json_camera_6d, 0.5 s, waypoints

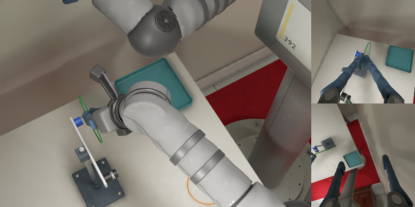R -205 -288 1151, 2 43 90, -29 -86 42, 124. L -140 29 1147, -50 8 86, 76 -44 48, 1. Camera 2104, -2 -43 -90
{"right": {"position": [-0.205, -0.288, 1.151], "rotation": [-0.956, 0.270, -0.111, -0.292, -0.861, 0.416], "gripper": 0.124}, "left": {"position": [-0.140, 0.029, 1.147], "rotation": [-0.417, -0.896, -0.156, 0.758, -0.437, 0.485], "gripper": 0.001}}

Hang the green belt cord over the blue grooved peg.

{"right": {"position": [-0.205, -0.288, 1.151], "rotation": [-0.956, 0.270, -0.111, -0.292, -0.861, 0.416], "gripper": 0.124}, "left": {"position": [-0.157, 0.037, 1.152], "rotation": [-0.418, -0.895, -0.155, 0.758, -0.438, 0.484], "gripper": 0.000}}
